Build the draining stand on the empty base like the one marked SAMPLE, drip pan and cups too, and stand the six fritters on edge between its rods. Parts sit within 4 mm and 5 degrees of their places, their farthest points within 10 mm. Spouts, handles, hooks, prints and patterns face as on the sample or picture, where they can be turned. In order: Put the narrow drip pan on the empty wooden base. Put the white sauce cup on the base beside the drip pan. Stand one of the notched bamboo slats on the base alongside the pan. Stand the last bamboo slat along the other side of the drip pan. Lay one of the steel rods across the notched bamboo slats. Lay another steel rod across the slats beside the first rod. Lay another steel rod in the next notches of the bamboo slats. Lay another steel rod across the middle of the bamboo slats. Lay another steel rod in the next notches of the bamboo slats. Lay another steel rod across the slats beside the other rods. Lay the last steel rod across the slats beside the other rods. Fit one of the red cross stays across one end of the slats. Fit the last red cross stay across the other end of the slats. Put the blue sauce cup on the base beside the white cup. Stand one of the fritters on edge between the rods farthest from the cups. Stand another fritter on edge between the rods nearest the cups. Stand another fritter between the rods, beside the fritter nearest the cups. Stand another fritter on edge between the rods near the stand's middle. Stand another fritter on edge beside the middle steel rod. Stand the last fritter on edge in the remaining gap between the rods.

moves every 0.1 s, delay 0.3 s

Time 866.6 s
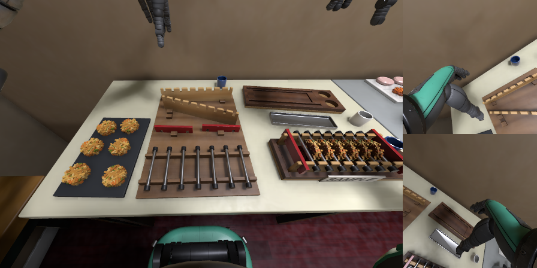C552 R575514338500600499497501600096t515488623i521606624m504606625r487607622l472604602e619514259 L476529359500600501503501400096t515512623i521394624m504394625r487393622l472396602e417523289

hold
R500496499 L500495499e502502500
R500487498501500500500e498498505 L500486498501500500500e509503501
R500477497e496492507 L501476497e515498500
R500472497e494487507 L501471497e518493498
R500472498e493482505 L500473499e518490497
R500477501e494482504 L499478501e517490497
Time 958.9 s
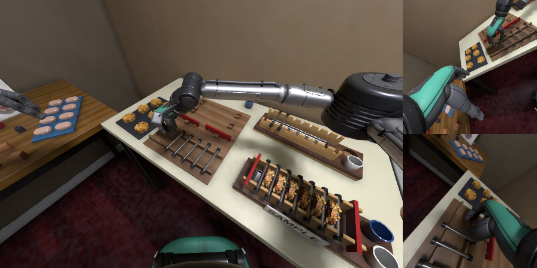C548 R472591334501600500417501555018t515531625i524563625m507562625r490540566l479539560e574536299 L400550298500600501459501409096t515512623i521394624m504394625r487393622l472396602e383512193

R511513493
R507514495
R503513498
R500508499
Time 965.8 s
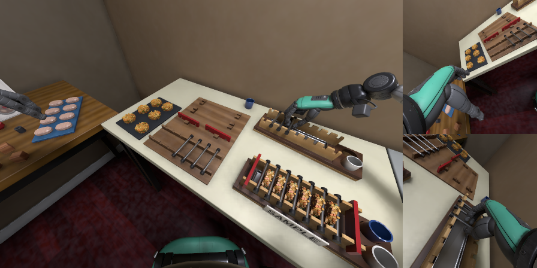C548 R590590344495600505423493563011t515535625i524560625m506560626r490541560l479540554e627536247 L400550298500600501459501409096t515512623i521394624m504394625r487393622l472396602e382512194

R499485499r500500502l500500502
R494476499
R478476497
R461482495499499500500r500500501l500499501
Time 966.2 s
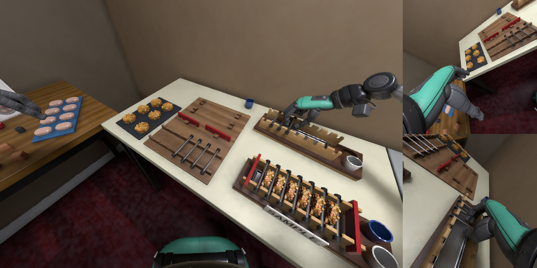C548 R590589344495600505423494563018t515531624i524563625m506563625r490540565l478540557e627536247 L400550298500600501459501409096t515512623i521394624m504394625r487393622l472396602e382512194

R447491492499498499500e498495510
R441497492499498499500
R439501491l501500500
R439504491499499500500
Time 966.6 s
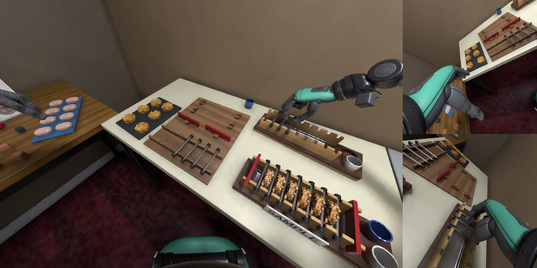C548 R579580343495600504422494562018t515531624i524563625m506563625r490540566l478540559e626534249 L400550298500600501459501409096t515512623i521394624m504394625r487393622l472396602e382512194

R440505491499498500500
R440505492499498499500
R440506492500498499500
R440507491e481498533
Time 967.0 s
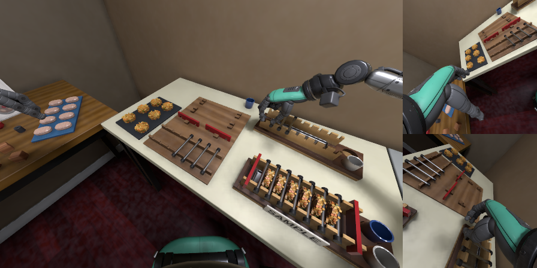C548 R558581340497600503421496561018t515531624i524563625m506563625r490540566l479539559e625533254 L400550298500600501459501409096t515512623i521394624m504394625r487393622l472396602e383512193

R440507491500499500500
R440506491499499500500
R440505491499498499500
R440506492
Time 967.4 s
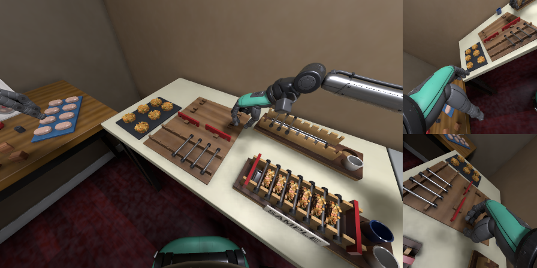C548 R531583336498600502419497559018t515531624i524563625m506563625r490540566l479539559e616533270 L400550298500600501459501409096t515512623i521394624m504394625r487393622l472396602e383512193

R440506492500498500500e460499535
R440507491
R441506491500499499500
R446508491499499499500
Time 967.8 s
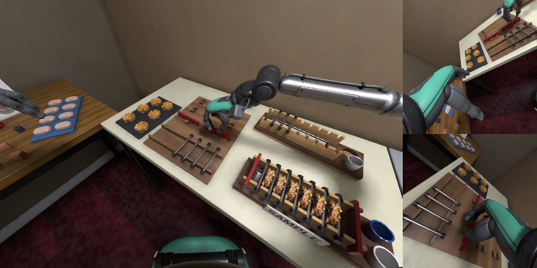C548 R507586332499600501418499557018t515531624i524563625m506563625r490540566l479539559e602534285 L400550298500600501459501409096t515512623i521394624m504394625r487393622l472396602e383512193

R458508494
R474508497500499500500
R489505499e490499504
R497501499
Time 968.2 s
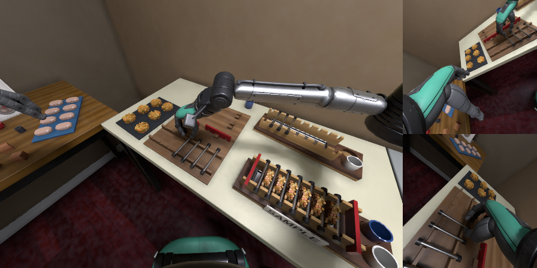C548 R485589329501600499417501556018t515531624i524563625m506563625r490540566l479539559e586535295 L400550298500600501459501409096t515512623i521394624m504394625r487393622l472396602e383512194

hold
hold
hold
R505502497
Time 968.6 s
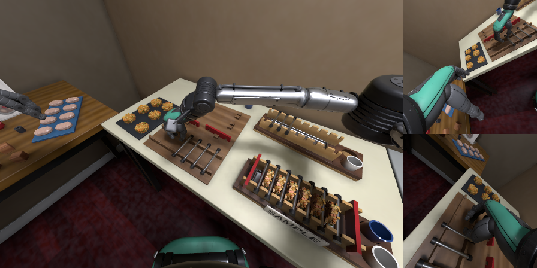C548 R480591329501600500417501555018t515531624i524563625m506563625r490540566l479539559e583535296 L400550298500600501459501409096t515512623i521394624m504394625r487393622l472396602e382512194

R511505494
R513510492
R511513493
R507515495
